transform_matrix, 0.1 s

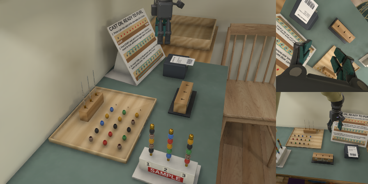R 767 -405 1055, 0 -1 -100, -47 88 0, 73. Base. Camera 454 513 1443, 35 -75 -57, -91 -42 0
matrix: -0.883 -0.470 -0.003 0.767 -0.470 0.883 -0.007 -0.405 0.005 -0.005 -1.000 1.055; gripper: 0.073
base: 0.000 0.000 0.000

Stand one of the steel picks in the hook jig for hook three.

matrix: -0.754 -0.657 -0.004 0.800 -0.657 0.754 0.002 -0.348 0.002 0.004 -1.000 1.054; gripper: 0.033
